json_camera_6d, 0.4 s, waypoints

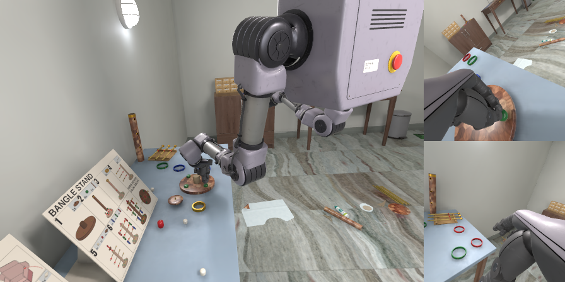R 222 -132 1310, -41 85 34, -48 -52 71, 96, tips 15 -12 123, 26 105 124, 5 106 125, -16 106 122, -40 102 103. L -30 187 1104, 7 93 36, -29 37 -89, 0, tips 15 -41 124, 21 -51 125, 5 -49 125, -11 -40 65, -27 -37 58. Base. Camera 1380, -7 -93 -36
{"right": {"position": [0.222, -0.132, 1.310], "rotation": [-0.773, -0.130, -0.620, -0.481, -0.517, 0.708], "gripper": 0.096, "thumb": [0.015, -0.012, 0.123], "index": [0.026, 0.105, 0.124], "middle": [0.005, 0.106, 0.125], "ring": [-0.016, 0.106, 0.122], "little": [-0.040, 0.102, 0.103]}, "left": {"position": [-0.030, 0.187, 1.104], "rotation": [0.955, 0.039, -0.294, -0.287, 0.366, -0.885], "gripper": 0.000, "thumb": [0.015, -0.041, 0.124], "index": [0.021, -0.051, 0.125], "middle": [0.005, -0.049, 0.125], "ring": [-0.011, -0.040, 0.065], "little": [-0.027, -0.037, 0.058]}, "base": [0.000, 0.000, 0.000]}

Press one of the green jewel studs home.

{"right": {"position": [0.222, -0.132, 1.310], "rotation": [-0.773, -0.130, -0.620, -0.481, -0.517, 0.708], "gripper": 0.096, "thumb": [0.015, -0.012, 0.123], "index": [0.026, 0.105, 0.124], "middle": [0.005, 0.106, 0.125], "ring": [-0.016, 0.106, 0.122], "little": [-0.040, 0.102, 0.103]}, "left": {"position": [-0.029, 0.193, 1.105], "rotation": [0.955, 0.039, -0.295, -0.288, 0.366, -0.885], "gripper": 0.000, "thumb": [0.015, -0.044, 0.123], "index": [0.021, -0.049, 0.124], "middle": [0.005, -0.048, 0.125], "ring": [-0.011, -0.040, 0.061], "little": [-0.027, -0.037, 0.055]}, "base": [0.000, 0.000, 0.000]}
